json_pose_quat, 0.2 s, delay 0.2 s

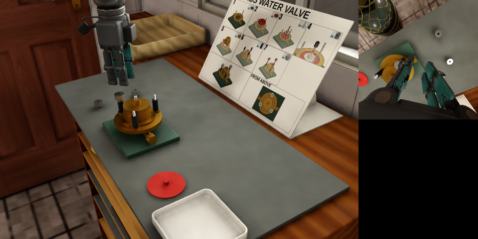R 718 75 1023, 1 1 -100, 90 43 1, 30. Camera 196 -589 1405, 63 57 -53, 65 -76 -5
{"arm": {"position": [0.718, 0.075, 1.023], "rotation": [0.003, 0.532, 0.847, 0.005], "gripper": 0.030}}

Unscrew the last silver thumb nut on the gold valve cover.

{"arm": {"position": [0.683, 0.050, 1.024], "rotation": [0.000, 0.824, 0.567, 0.001]}}
